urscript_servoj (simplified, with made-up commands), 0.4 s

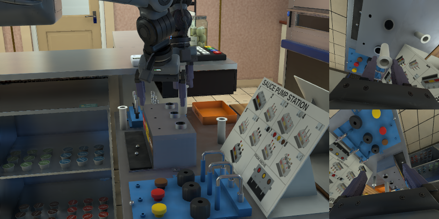R joints 33 86 -43 124 -66 4 53, 361 -341 280, 11 35 -93, -95 30 0, 94. L joints 86 4 -100 82 -69 -2 89, 470 -79 248, 3 -17 -98, 98 19 0, 39. Torso joints 578. Base. Camera 217 -1286 561, 15 94 -31, 99 -16 -2
right: servoj([0.5693, 1.4934, -0.7576, 2.1672, -1.1526, 0.0629, 0.9232])
right: rq_move(0)
left: servoj([1.5053, 0.0631, -1.7527, 1.4265, -1.2029, -0.0310, 1.5505])
left: rq_move(150)
set_torso([0.578])
set_base([0.000, 0.000, 0.0000])

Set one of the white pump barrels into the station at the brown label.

right: servoj([0.5690, 1.4935, -0.7577, 2.1665, -1.1514, 0.0631, 0.9223])
left: servoj([1.4960, -0.0543, -1.7851, 1.3192, -1.1817, 0.0174, 1.3754])
left: rq_move(166)
set_base([0.000, 0.000, 0.0001])
